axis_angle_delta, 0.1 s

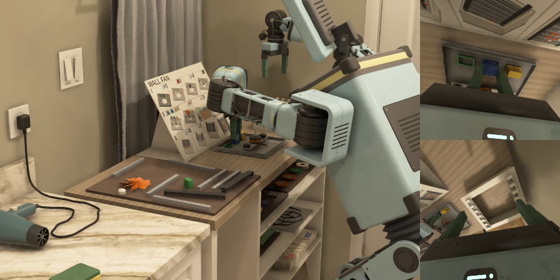R 659 -314 214, 0 0 -100, 0 -100 0, 110. L 585 -4 37, 0 0 -100, 27 -96 0, 29. Base. Camera -960 1743 706, 66 -69 -28, -72 -69 0

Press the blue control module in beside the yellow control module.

right position: 0.0 0.0 0.0
left position: -0.1 -0.1 -0.7; rotation: -0.34 0.92 -0.20 0.2; gripper: 0.1
base: 0.0 0.0 0.0
